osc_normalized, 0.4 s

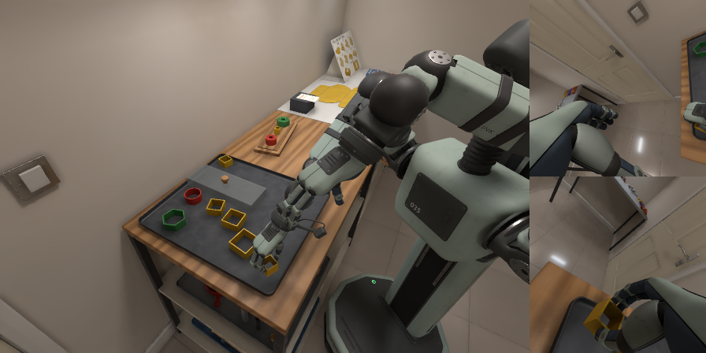R 559 -63 937, 1 0 -100, 97 25 1, 31, tips 13 17 104, 20 60 105, 6 60 105, -8 34 51. L 519 42 1224, 0 0 -100, -100 0 0, 81, tips 13 10 103, 18 -89 104, 3 -89 105, -11 -90 102. Base. Camera 706 310 1547, -27 -73 -63, -94 35 0

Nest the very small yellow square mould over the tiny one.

[-0.200, -0.445, 0.106, 0.002, -0.003, -0.440, 0.59, 0.000, 0.000, 0.000, 0.000, 0.000, 0.000, 0.000, 0.000, 0.000, 0.000, 0.000, -0.008, -0.002, 0.001, 0.001, 0.000, 0.000, 0.000, -1.00, 0.000, 0.000, 0.000, 0.000, 0.000, 0.000, 0.000, 0.000, 0.000, 0.000, 0.000, 0.000, 0.000, 0.000, 0.000]
